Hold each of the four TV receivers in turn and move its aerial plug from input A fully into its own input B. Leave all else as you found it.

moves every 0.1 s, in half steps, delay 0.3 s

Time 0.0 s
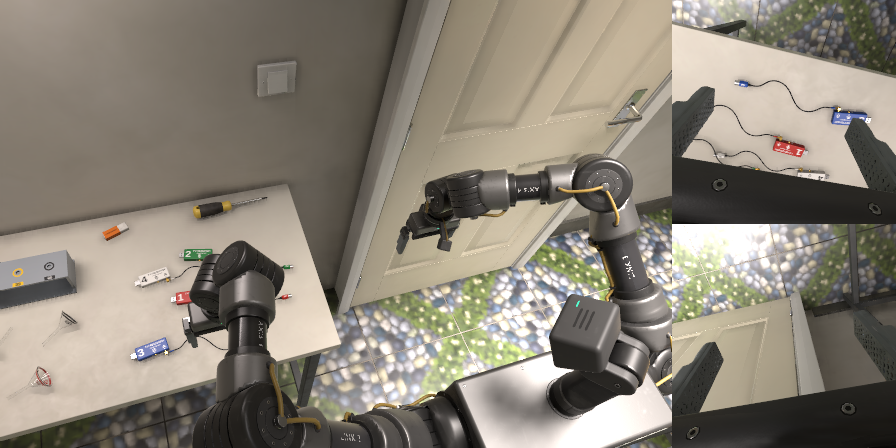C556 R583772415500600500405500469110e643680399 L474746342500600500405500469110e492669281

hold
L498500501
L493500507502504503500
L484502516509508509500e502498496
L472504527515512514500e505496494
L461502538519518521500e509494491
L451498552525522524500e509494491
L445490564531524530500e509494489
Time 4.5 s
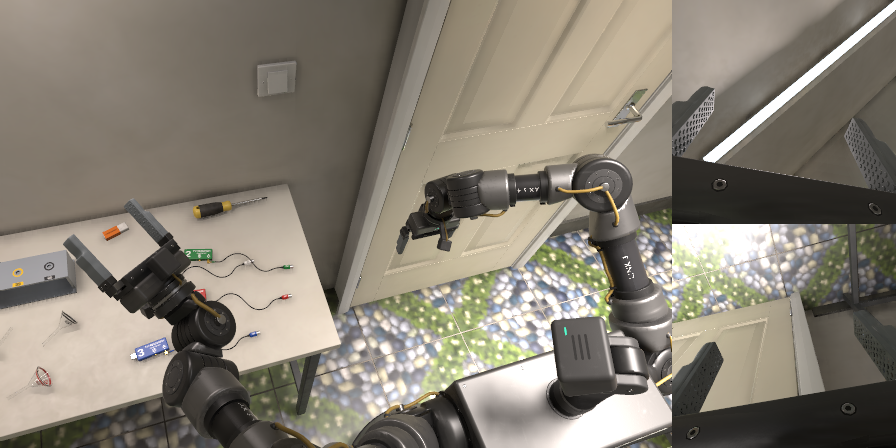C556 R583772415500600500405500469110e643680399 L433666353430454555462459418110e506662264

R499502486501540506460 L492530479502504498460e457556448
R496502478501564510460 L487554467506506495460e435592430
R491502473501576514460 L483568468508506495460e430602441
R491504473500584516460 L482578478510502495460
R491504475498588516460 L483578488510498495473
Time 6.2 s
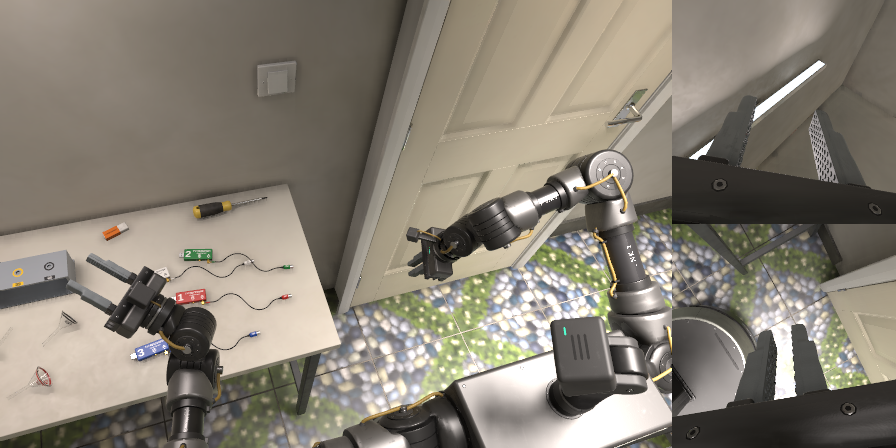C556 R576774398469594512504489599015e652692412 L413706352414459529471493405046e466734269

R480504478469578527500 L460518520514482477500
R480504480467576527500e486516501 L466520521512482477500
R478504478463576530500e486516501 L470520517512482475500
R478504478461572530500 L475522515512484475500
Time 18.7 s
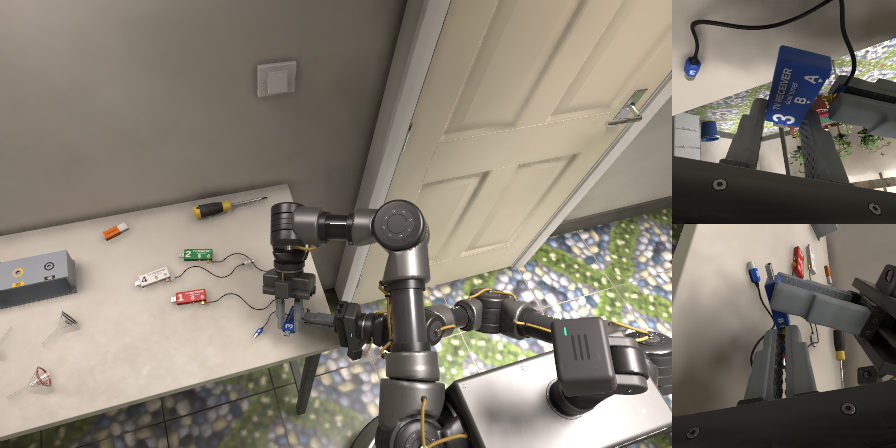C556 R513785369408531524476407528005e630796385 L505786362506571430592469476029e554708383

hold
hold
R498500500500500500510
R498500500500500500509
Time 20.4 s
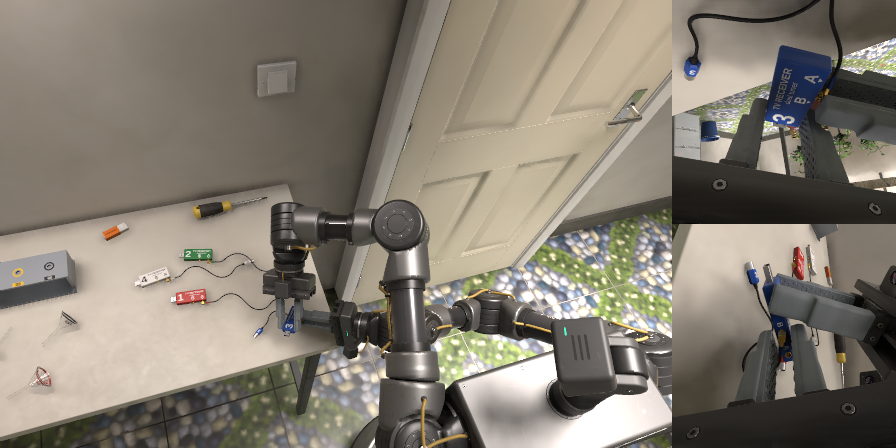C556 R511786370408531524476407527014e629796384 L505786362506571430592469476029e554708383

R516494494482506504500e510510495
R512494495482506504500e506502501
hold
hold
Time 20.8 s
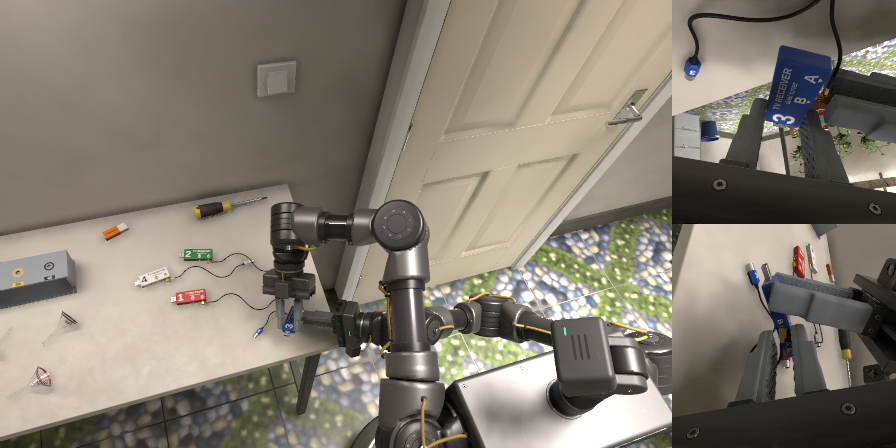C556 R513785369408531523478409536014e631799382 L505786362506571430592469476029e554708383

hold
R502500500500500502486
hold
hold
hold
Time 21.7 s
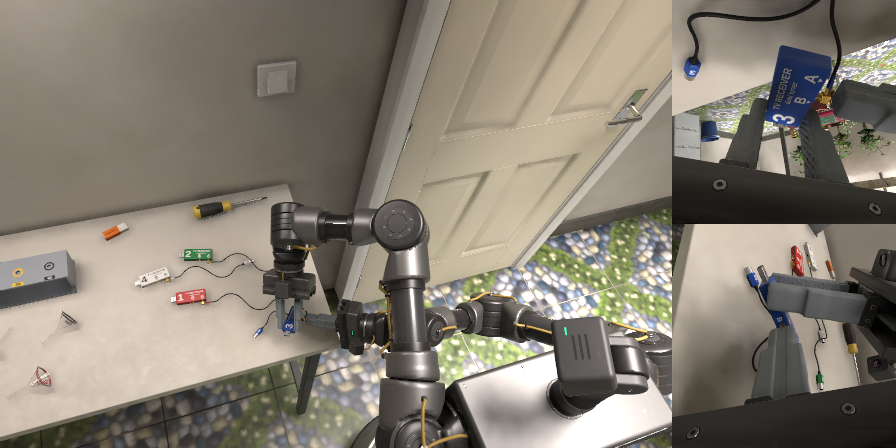C556 R514785369408531523480411540000e631798383 L505786362506571430592469476029e554708383

R492502499580474480500e486422566
R494502501602466476500e483400574
R494502501602464474500
R490506503576474480500e482420540
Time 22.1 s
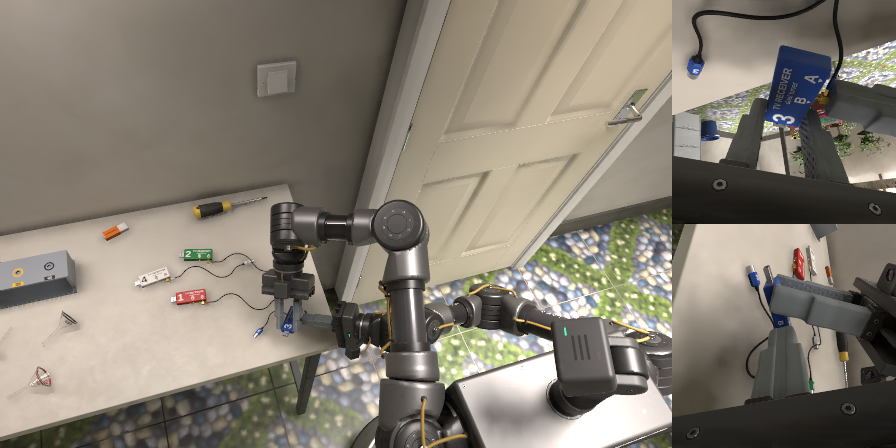C556 R512785368408531523474406522000e630794387 L504786362506572430592470477029e554708383

R486508505543486488500e484450518
R482510506518494494500e488480501
R481510508e489492495
Re491498493
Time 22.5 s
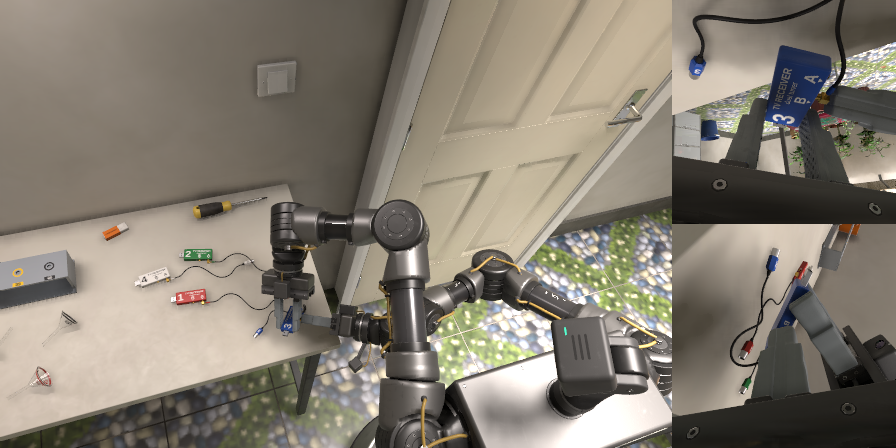C556 R512785369408531524462417459000e626774400 L504786362505572431593471477029e554708383

R484508506
hold
hold
hold
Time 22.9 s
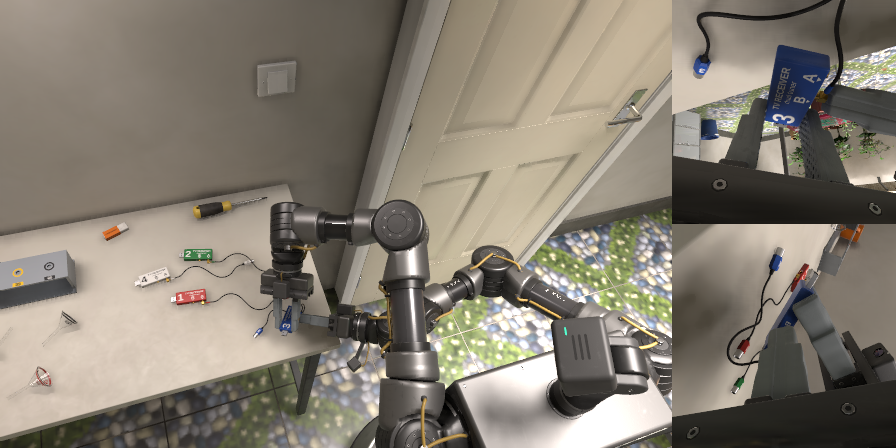C556 R511786369408531523462418456000e626773400 L503786362505572431593472477029e554708384

R506500497
R523494492498500500514 L506496497499504494500
R531490493486506503500 L463494492504510498500
R532490497475512507500 L416494482508518501500
R526494503467514509500e522534496 L387496477510524503500
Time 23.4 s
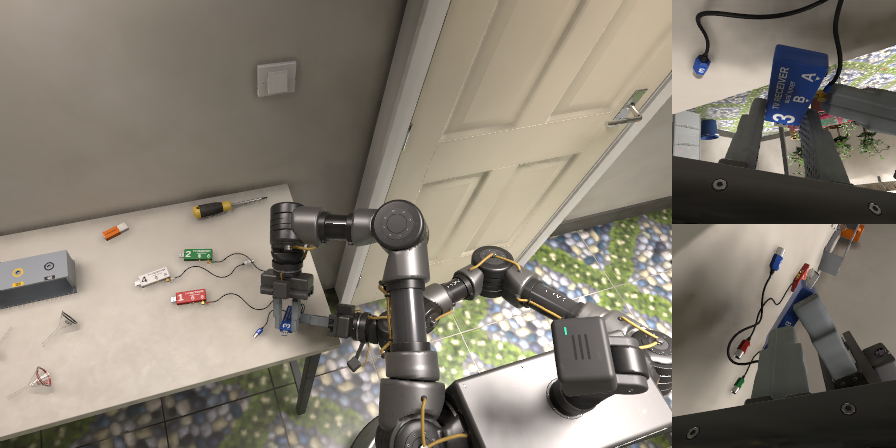C556 R511786369408531523462419456000e626773400 L504786362505572430593471477029e554708384

R521498512467514509500e524534496 L381496478511526505500
R522498520467514509500e523536494 L381494480513526505500
R520500522467514509500e525540491 L383494480513526505500
R517502526465514510500e525540489 L383496478513528505500
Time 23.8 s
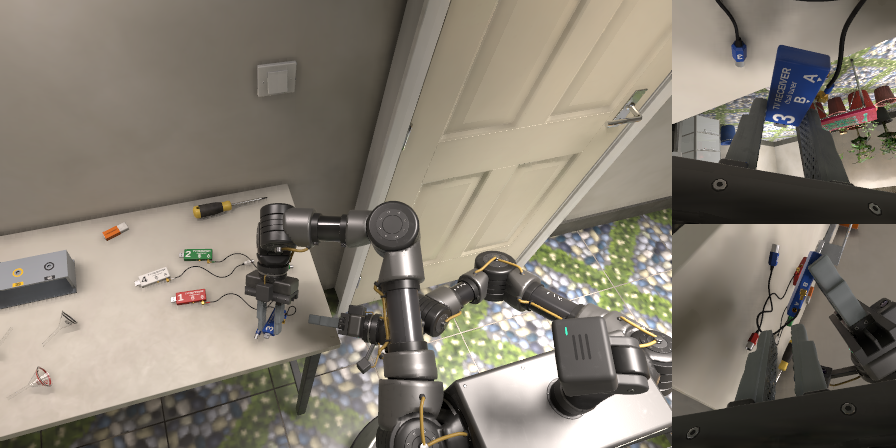C556 R517784368408531524463412471014e630779400 L491785359499575433589471466029e550711384

R513504531465514510500e525540485 L381500480513530507500
R512504535467514507500 L381502480513530507500
R512506539467516507500e523550472 L382506482515532507500
R510506539467516509500e520556460 L386512481515534507500
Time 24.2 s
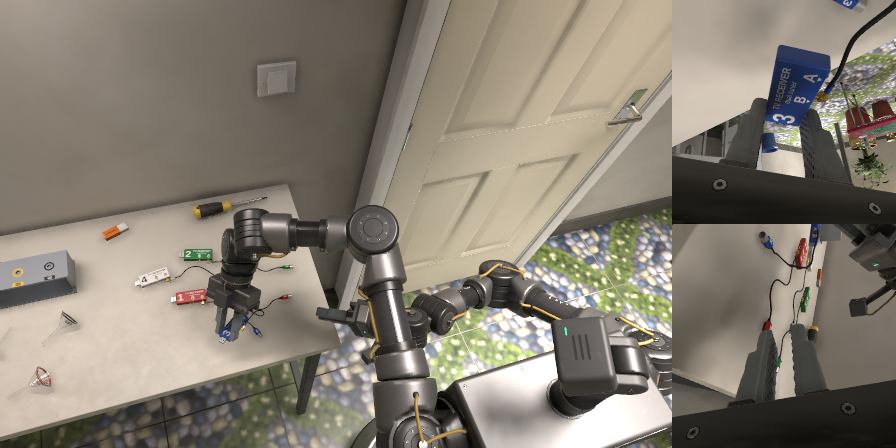C556 R521784373409531526468405500014e637789397 L464784355484580442581477446029e537717383

R510508539467514509500 L392518483517536506500
R507506533475510507500 L404522487517536506500
R507504525482508506500 L421530492517536506500
R503502514490506503500 L439546496515534507500e462526486
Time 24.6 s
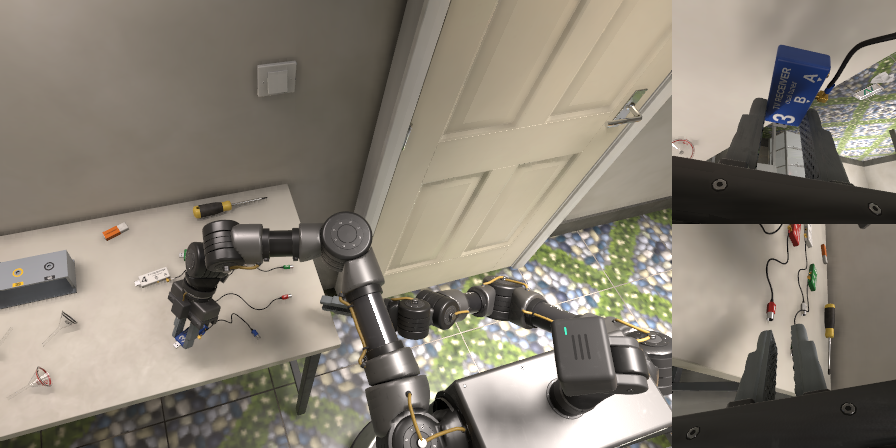C556 R524785381410532528475407526014e641799390 L441786351470584455568486428029e524720380

L458556498515530507500
L478546500508518503500
L492526501504508502500
L500510502
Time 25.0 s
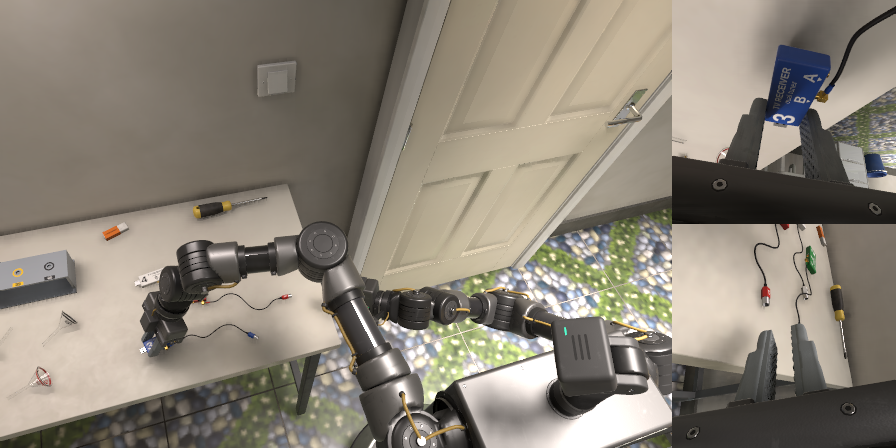C556 R525786386410533529479410538014e642802388 L427792350459587471551496414029e516724377

L502504500500500500517
L502500500500500500500
hold
hold
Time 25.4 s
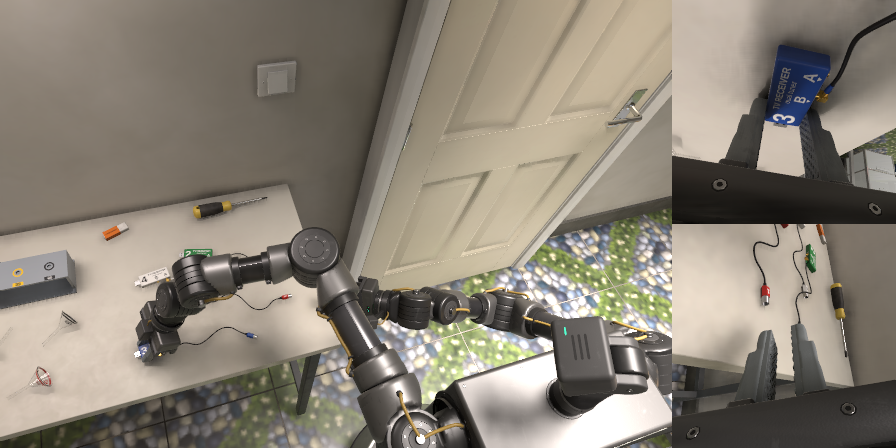C556 R525786386410533529479410538014e642802388 L424798350456587478544500410029e514728377

hold
hold
L500478500
L502458504
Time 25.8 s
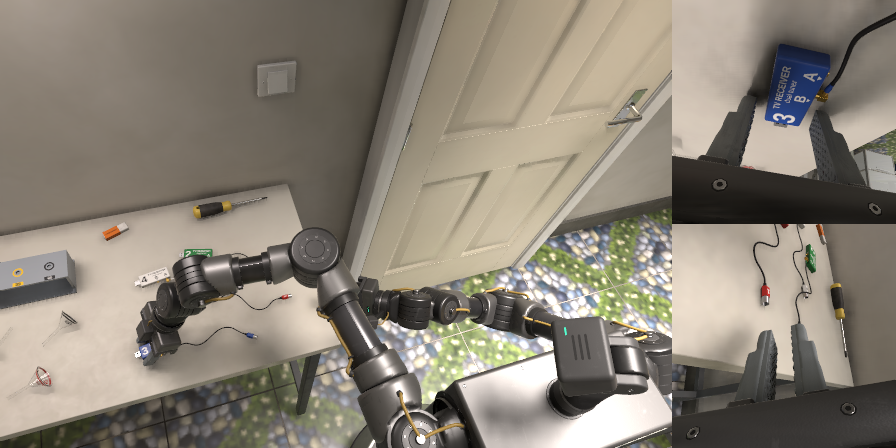C556 R525786386410533529479410538014e642802388 L424799350456587478544500410046e515728377

L517448526500510498500
L533454551502520498500
L545470572502522498500
L550486579502518498500
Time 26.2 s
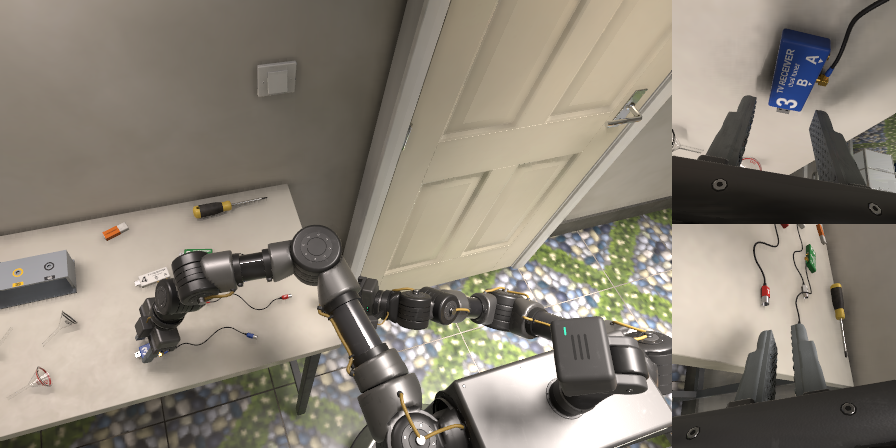C556 R525786386410533529479410538014e642802388 L425792351456587479542500409046e516724377

L553496585500514496500
L555500585500512498500e556494518
L553502583500512498500e556494517
L552502579502512498500e550494513
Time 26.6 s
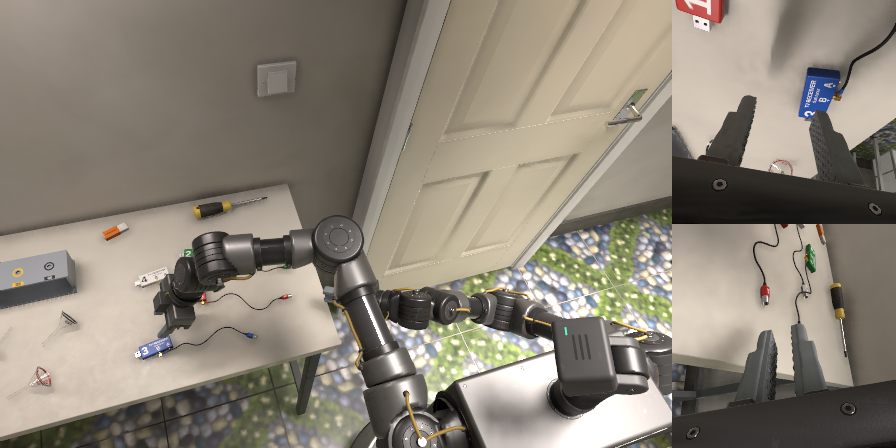C556 R525786386410533529479410538014e642802388 L435788367455588486529500404046e527721381

L543502564502510498500
L531502547
L515502525
L505502510500502500500
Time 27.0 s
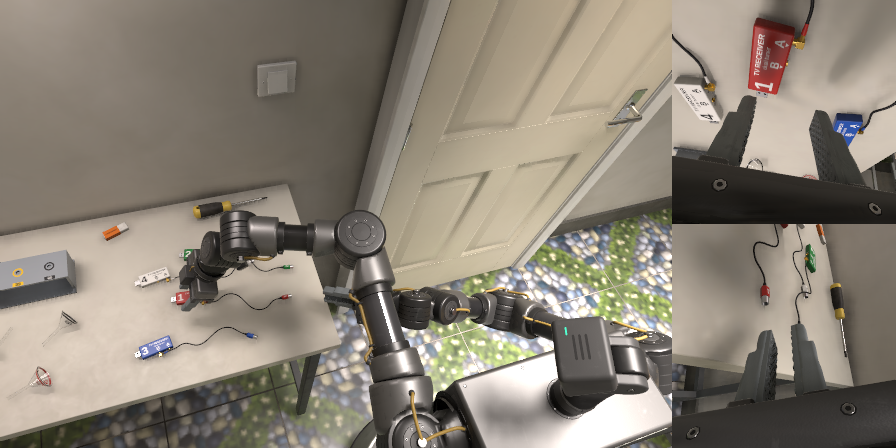C556 R525786386410533529479410538014e642802388 L444788381455589490523500403046e535720384

hold
hold
hold
L486512497500498500500
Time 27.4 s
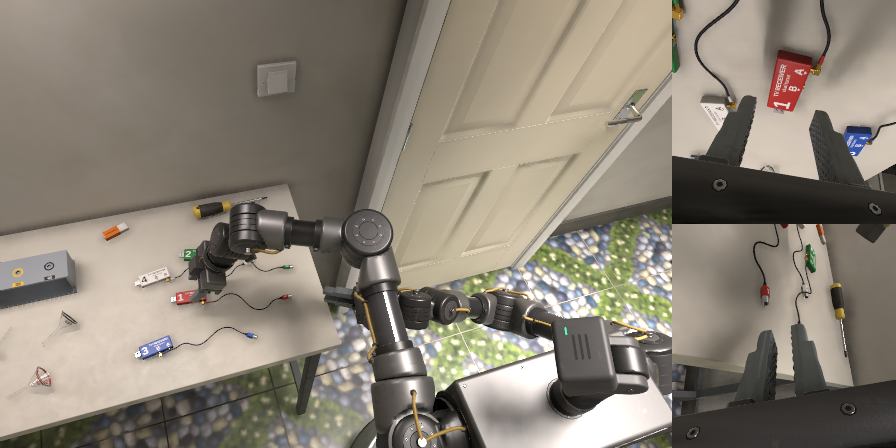C556 R525786386410533529479410538014e642802388 L447789385455589491521500402046e539720385

L471528495
L465540491500496500500
L467540491
L475530494
L483522496
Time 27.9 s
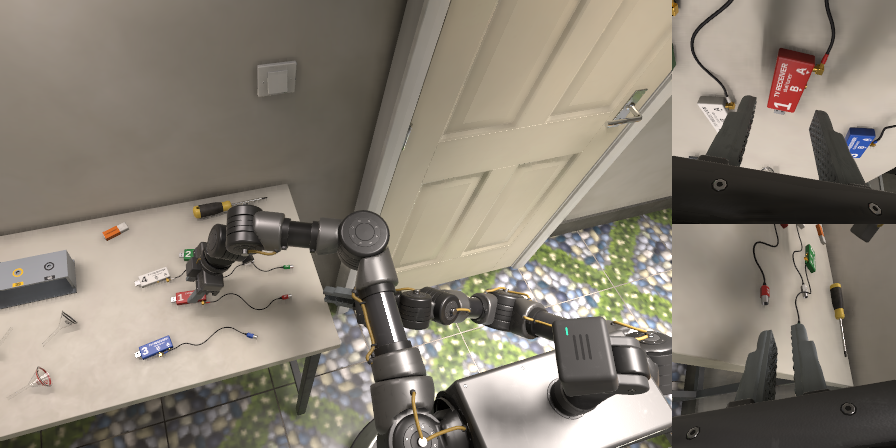C556 R525786386410533529479410538014e642802388 L443792385455589490521500402046e534723384

L492512497
hold
hold
L502498500500500500460
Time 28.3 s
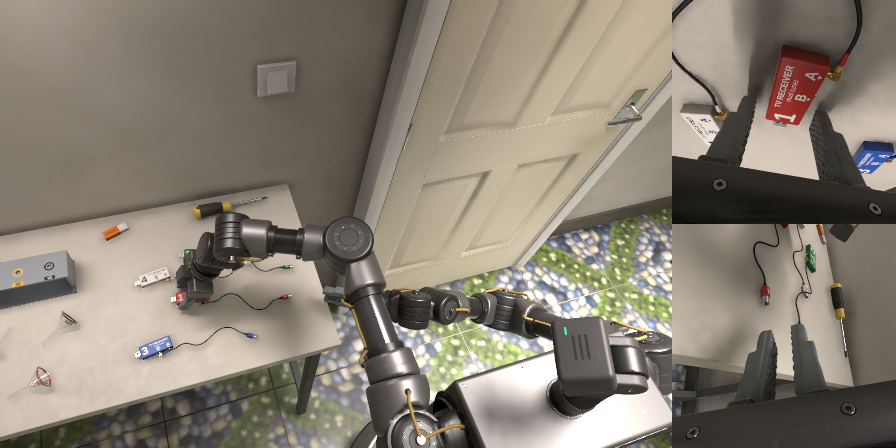C556 R525786386410533529479410538014e642802388 L439798384455589490523500403046e531727383

L500500500500500500460
L500500500500500500460
hold
hold
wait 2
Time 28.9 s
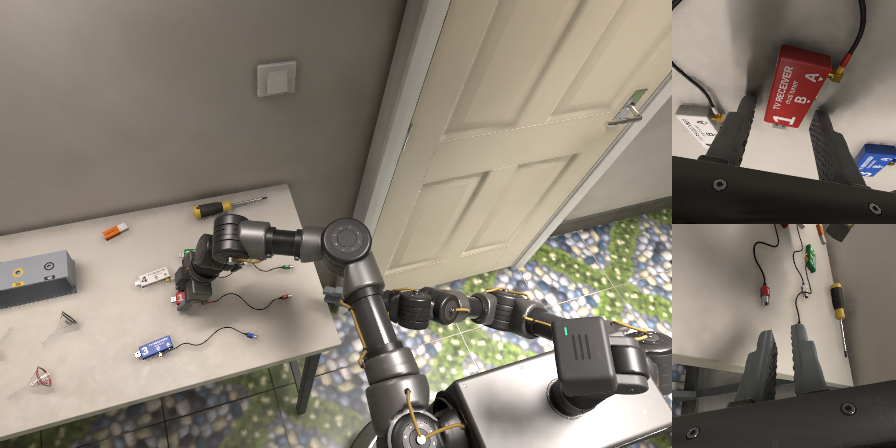C556 R525786386410533529479410538014e642802388 L438799383455589490523500403046e530727383

L500500500500500500469
hold
hold
hold
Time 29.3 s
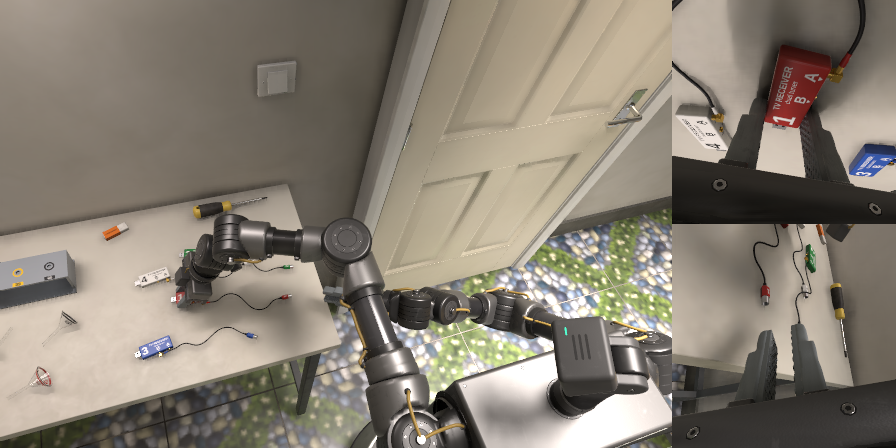C556 R525786386410533529479410538014e642802388 L439799383455589490523500403029e530727383

hold
R500498498 L506482499498496500500
R502498496 L512464497496492498500
R501496494500502498500 L524454496490482499500
R501496494 L535456490484472498500
R499496494500502498500 L549464489482466498500
R500498496500502498500 L559470488482466498500
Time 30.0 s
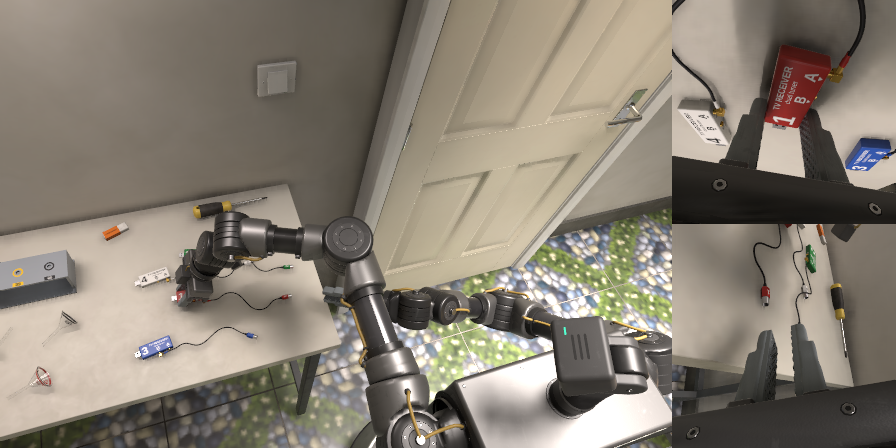C556 R525786385410533529479410538014e641802388 L440795383456589486526498404029e532724383

R502496496500502498500 L573476487480466498500e535474505
R502496496e493504491 L583480486480466498500
R502496496500502498500e492510485 L593484487480464498500
R502498496e492510483 L599488486482464498500
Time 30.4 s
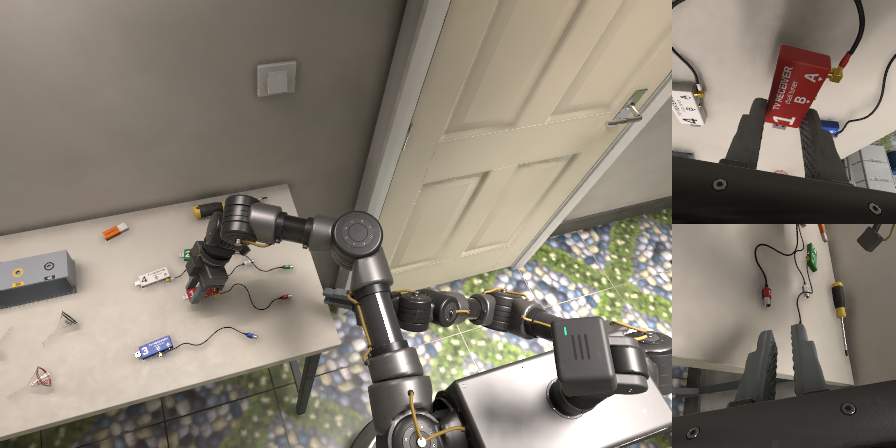C556 R525786384411535530478410538014e640801387 L450788381462586467547487413029e537719384

R499498494500502498500e493504489 L607492485482466498500
R499498494500502498500e493498495 L615496484481466496500
R501498494502502498500e494496501 L617498486481466496500
R502496496502502498500e494496503 L617498486482466498500
